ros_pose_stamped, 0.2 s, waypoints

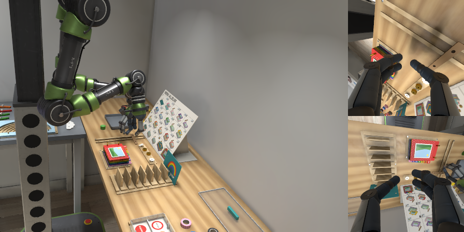R 301 -174 1036, 1 25 -97, -15 96 24, 25, tips 0 -22 146, 12 20 147, -12 20 147. L 346 118 878, -37 -25 -89, 84 32 -44, 16, tips 0 18 146, 12 -16 146, -12 -16 147. Base. Camera -90 -1306 1629, 42 82 -39, 91 -40 12
right_pose: {position: {x: 0.3009, y: -0.1737, z: 1.0358}, orientation: {x: -0.075, y: 0.989, z: 0.125, w: 0.016}}
right_gripper: {position: 0.0249}
right_thumb: {thumb_x: 0.0000, thumb_y: -0.0216, thumb_z: 0.1456}
right_index: {index_x: 0.0115, index_y: 0.0204, index_z: 0.1467}
right_middle: {middle_x: -0.0115, middle_y: 0.0205, middle_z: 0.1466}
left_pose: {position: {x: 0.3460, y: 0.1179, z: 0.8778}, orientation: {x: -0.540, y: -0.809, z: 0.213, w: 0.088}}
left_gripper: {position: 0.0163}
left_thumb: {thumb_x: 0.0000, thumb_y: 0.0177, thumb_z: 0.1457}
left_index: {index_x: 0.0115, index_y: -0.0157, index_z: 0.1464}
left_middle: {middle_x: -0.0115, middle_y: -0.0158, middle_z: 0.1469}
base: {forward: 0.0000, left: 0.0000, turn_left: 0.000}

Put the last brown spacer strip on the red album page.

right_pose: {position: {x: 0.3012, y: -0.1737, z: 1.0356}, orientation: {x: -0.071, y: 0.990, z: 0.125, w: 0.014}}
right_gripper: {position: 0.0251}
right_thumb: {thumb_x: 0.0000, thumb_y: -0.0216, thumb_z: 0.1455}
right_index: {index_x: 0.0115, index_y: 0.0205, index_z: 0.1467}
right_middle: {middle_x: -0.0115, middle_y: 0.0208, middle_z: 0.1466}
left_pose: {position: {x: 0.3679, y: 0.1305, z: 0.8747}, orientation: {x: -0.603, y: -0.783, z: 0.139, w: 0.058}}
left_gripper: {position: 0.0171}
left_thumb: {thumb_x: 0.0000, thumb_y: 0.0179, thumb_z: 0.1455}
left_index: {index_x: 0.0115, index_y: -0.0149, index_z: 0.1464}
left_middle: {middle_x: -0.0115, middle_y: -0.0154, middle_z: 0.1468}
base: {forward: 0.0002, left: -0.0002, turn_left: 0.000}
